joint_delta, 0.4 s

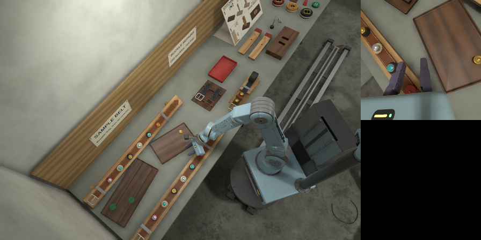R joints 41 21 12 130 113 28 24, 518 -185 82, 74 4 -67, 5 -100 0, 32. Torso joints 448. Base. Camera 639 283 1419, -9 -44 -89, -96 29 -5

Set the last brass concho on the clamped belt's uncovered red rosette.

R589550487407345502624500 B500500500
